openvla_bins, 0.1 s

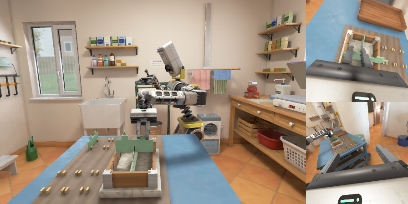R -102 -181 1524, -46 32 -83, -88 -6 46, 110. L -39 133 657, 1 74 -67, -100 2 1, 23. Base. Camera 403, -2 -99 -17

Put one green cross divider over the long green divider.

128 128 128 128 128 128 255 128 129 128 126 128 128 0 128 128 128
